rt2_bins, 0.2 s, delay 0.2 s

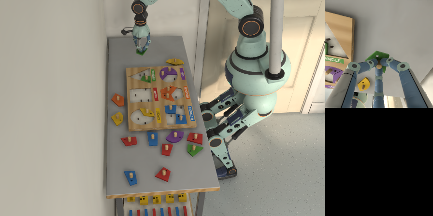R 483 -142 828, 0 -1 -100, -31 -95 1, 9, tips 0 -12 146, 11 6 146, -10 6 147. Base. Camera 568 1567 1952, -9 -74 -67, -99 11 1

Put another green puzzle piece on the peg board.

0 125 163 127 127 127 162 255 128 128 128 128 128 128 128 128 128 128 128 128
